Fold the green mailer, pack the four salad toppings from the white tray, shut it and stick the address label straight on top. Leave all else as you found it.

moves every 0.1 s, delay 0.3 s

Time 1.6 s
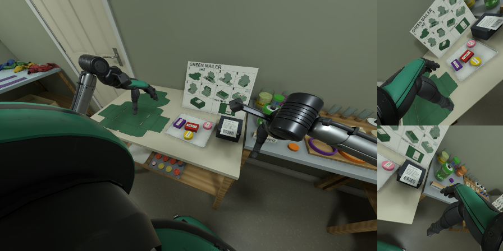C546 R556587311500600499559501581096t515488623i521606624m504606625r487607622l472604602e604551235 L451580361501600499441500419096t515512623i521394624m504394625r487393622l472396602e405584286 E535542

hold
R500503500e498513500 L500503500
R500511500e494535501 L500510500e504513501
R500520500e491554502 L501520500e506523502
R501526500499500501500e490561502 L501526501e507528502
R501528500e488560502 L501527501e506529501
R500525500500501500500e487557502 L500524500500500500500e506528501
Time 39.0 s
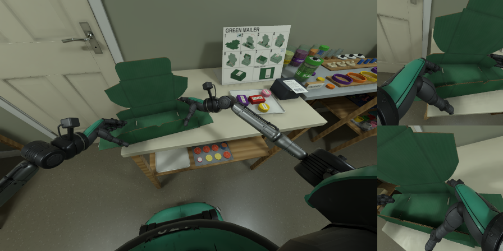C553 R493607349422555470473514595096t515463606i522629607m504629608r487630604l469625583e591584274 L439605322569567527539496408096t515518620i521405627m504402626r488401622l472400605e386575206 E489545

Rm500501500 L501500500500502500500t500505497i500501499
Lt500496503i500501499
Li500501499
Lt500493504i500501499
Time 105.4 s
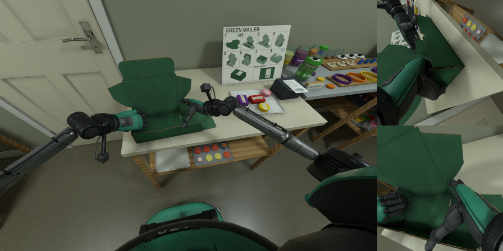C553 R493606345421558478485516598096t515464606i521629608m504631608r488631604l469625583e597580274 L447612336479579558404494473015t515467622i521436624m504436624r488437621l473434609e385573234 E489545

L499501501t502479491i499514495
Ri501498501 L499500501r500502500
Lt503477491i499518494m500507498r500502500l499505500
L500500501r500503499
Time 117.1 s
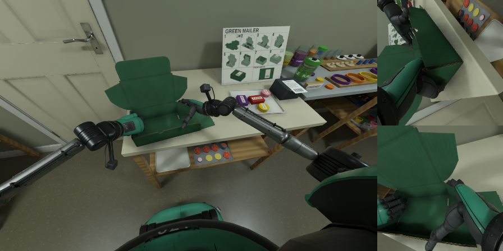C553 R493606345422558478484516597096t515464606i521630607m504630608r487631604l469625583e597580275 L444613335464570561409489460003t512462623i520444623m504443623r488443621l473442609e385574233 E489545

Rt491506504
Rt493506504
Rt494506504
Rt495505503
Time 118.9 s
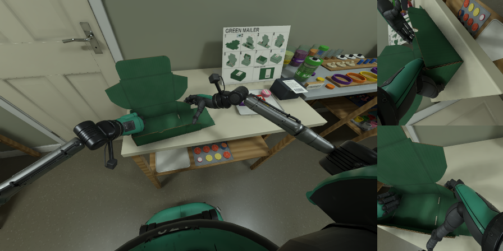C553 R504601346430566473481520596096t513466608i522627609m504630608r487631604l469625583e603573275 L444613335465571561409489460004t513461623i520443623m504442624r488443621l473443609e385574233 E489545

R494481490514483491500t500509506i500487509m500488509r500488509l501490509
R485486494514482492500t500506503i500488508m500487508r500487508l501489509
R478490498515481494500i500488507m500488506r500488507l500489508
R475492500515480495500t500503502i500495503m500494503r500494503l500495504
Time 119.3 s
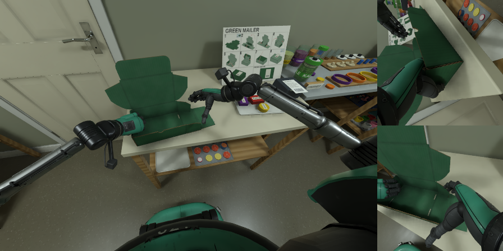C553 R511593340446580474468509594096t515473615i521621615m504621616r487622612l471618591e608565274 L444613335465571561409489460004t513461623i520443623m504442624r488443621l473443609e385574233 E489545

R473493501515480496500t500504503i500496502m500497502r500497502l500497502
R473493501515480496500t500507504 Lt505472487
R473494501515480496500t500502501m500499500
R474494501515482496500t500511502i500492503m500495501
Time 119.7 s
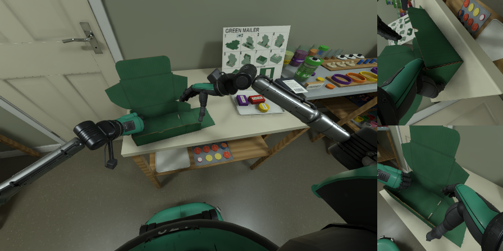C553 R504588338461590480443494582096t515480618i521608623m504607624r487608621l472606601e603566280 L444613335465571561409489460004t513461623i520443623m504442624r488443621l473443609e385574233 E489545

R478494501513484497500t500502501i500499500m500499500 L500509500
R483496500510487497500t500506502i500498501m500498501
R488498501507491498500t500499501i500504499m500502500l500499501
R493499501504495499500t500499500
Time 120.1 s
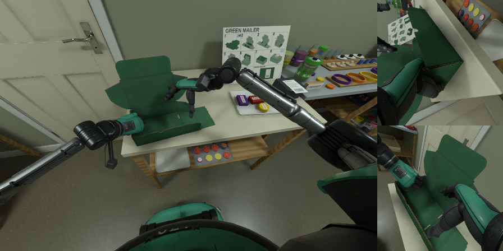C553 R492585339473596492420482558096t515489622i521603625m504604626r487607622l472605602e593568289 L444613335465571561409489460004t513461623i520443623m504442624r488443621l473443609e385574233 E489545

hold
hold
R500501501
Rl500501500
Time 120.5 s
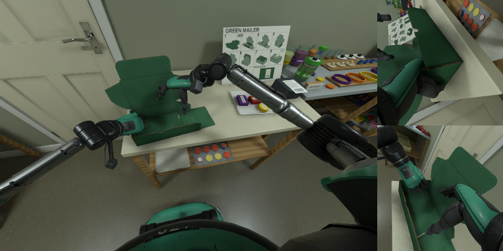C553 R487584339476597498414480546096t515489623i521605624m504605626r487607622l472604602e590568291 L444613335465571561409489460004t513461623i520443623m504442624r488443621l473443609e385574233 E489545

hold
hold
R500501503
hold
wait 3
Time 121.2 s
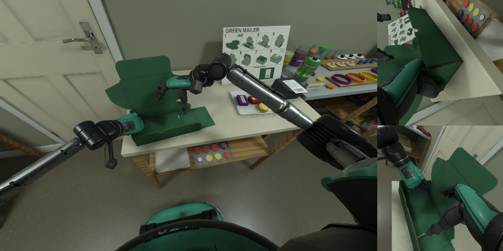C553 R487584339476597498414479546096t515488623i521605624m504606626r487607622l472603603e590568291 L444613335465571561409489460004t513461623i520443623m504442624r488443621l473443609e385574233 E489545

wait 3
Rt514508502i501507497m500503499
Rt543533499i502518491m500512497r499506498l499503499
Rt559563483i505533478m500531490r498519491l496508495
Rt543585463i505530478m500540481r497525486l492514489
Rt500586453m500528484r496527481l491513488
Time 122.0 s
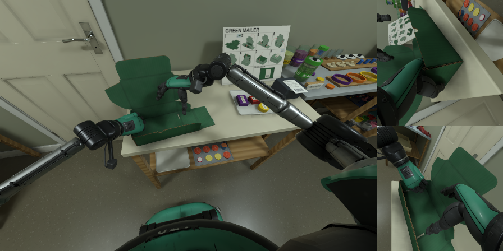C553 R487584339476597498414479546096t523492624i521607624m504608625r487607622l472603603e590568291 L444613335465571561409489460004t513461623i520443623m504442624r488443621l473443609e385574233 E489545

Ri502509491m500515488r498514490l492513486
Rt480525486m500507493r499507494l495507491 Lt504473487
Rt491504500i501501499m500498502r500501499
Rt495494509i502492507m500459522r500482511l500495504
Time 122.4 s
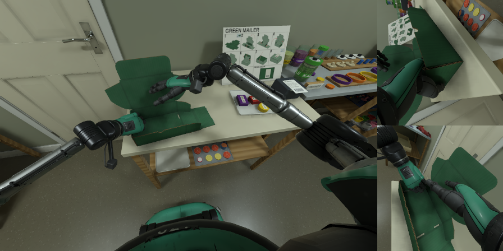C553 R487584339476597498414479546038t573589582i526636605m504648608r484637605l464616593e590568291 L444613335465571561409489460004t513461623i520443623m504442624r488443621l473443609e385574233 E489545

Rt490487515i502481514m501406509r504428514l505461517
Rt482482515i502481513m501398462r507401477l514425498
Rt480485510i501486508m501434442r506424445l516426463
Rt485490503r503470444l505457453
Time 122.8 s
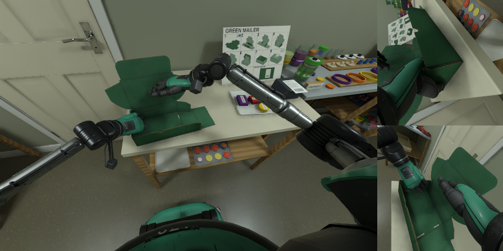C553 R487584339476597498414479546006t554596585i528627613m504605626r484613617l462610598e590568291 L444613335465571561409489460004t512461623i520443623m504442624r488443621l473443609e385574233 E489545

Rt492495501i501498500l506491467
Rt498497501m500500493
R499501501t500497501m500501495r500500498l501501495
R496500500498502499500t500498500i500503498
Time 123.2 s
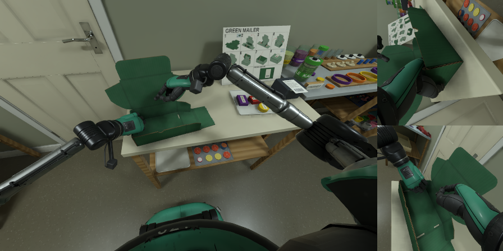C553 R487584339476597498414479546000t534581594i528610623m505539570r490537563l476536562e590568291 L444613335465571561409489460004t512461623i520443623m504442624r488443621l473443609e385574233 E489545

R492499499496505498500t500499500i500503498
R485497498493510496500t499500500
R479496496490515494500
R475495495488518493500
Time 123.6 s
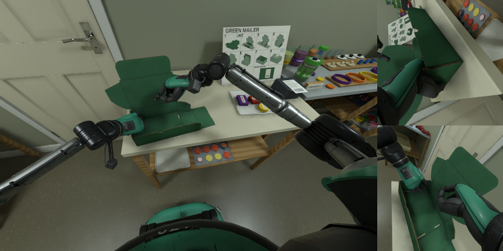C553 R486584339477597497414481548000t533578594i529607624m505540564r490538559l478537555e589568291 L444613335465571561409489460004t512461623i520443623m504442624r488443621l473443609e385574233 E489545

R473495495487519492500
R473495495486519492500
R472496494486519492500
R473496494486519492500
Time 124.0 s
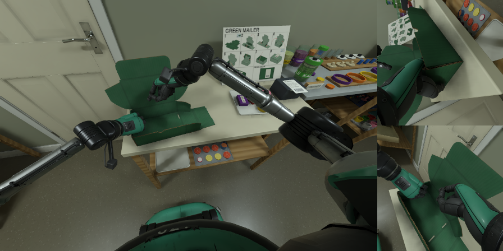C553 R478582337483598486426496567000t532578595i528607624m505540564r490538559l478537555e579567297 L444613335465571561409489460004t512461623i520443623m504442624r488443621l473443609e385574233 E489545

R473496494486519492500e459485511
R473499494488516493500
R472503495491513494500
R474510497495508496500
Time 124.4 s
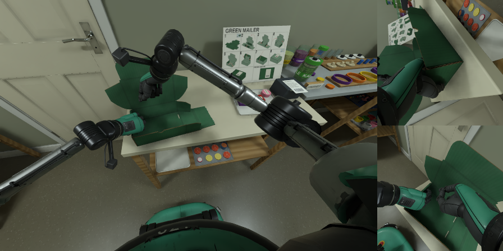C553 R465580333488594468451523584000t532578595i528606624m505540564r490538559l478537555e558562305 L444613335465571561409489460004t512461623i520443623m504442624r488443621l473443609e385574233 E489545

R477515499498504499500
R484519500499501500500
R490519501
R495515501
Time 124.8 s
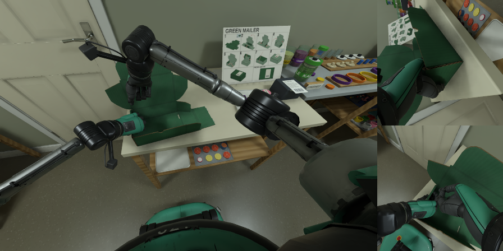C553 R456582331489591461464533587000t532578595i528606624m505540564r490538559l478537555e548560305 L444613335465571561409489460004t512461623i520443623m504442624r488443621l473443609e385574233 E489545

R498510501
R499505501
hold
R500501501
